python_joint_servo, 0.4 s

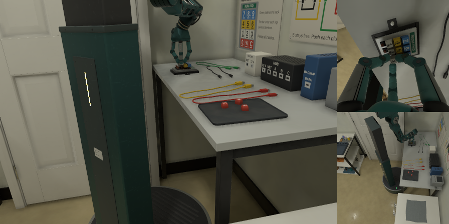R joints -14 12 74 40 -85 91, 421 157 62, 0 0 -100, 17 -99 0, 15, tips 0 -16 153, 13 8 152, -14 8 152. Torso joints 837. Base. Camera -521 -652 269, 67 65 -36, 68 -73 -4
arm.servo_j([-0.244, 0.211, 1.295, 0.698, -1.476, 1.590])
arm.gripper.move(0.015)
arm.move_thumb(0.000, -0.016, 0.153)
arm.move_index(0.013, 0.008, 0.152)
arm.move_middle(-0.014, 0.008, 0.152)
torso.move(0.837)
base.move(0.000, 0.000, 0.000)

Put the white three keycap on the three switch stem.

arm.servo_j([-0.240, 0.208, 1.282, 0.701, -1.461, 1.573])
arm.gripper.move(0.001)
arm.move_thumb(0.000, -0.012, 0.151)
arm.move_index(0.010, 0.006, 0.150)
arm.move_middle(-0.009, 0.005, 0.150)
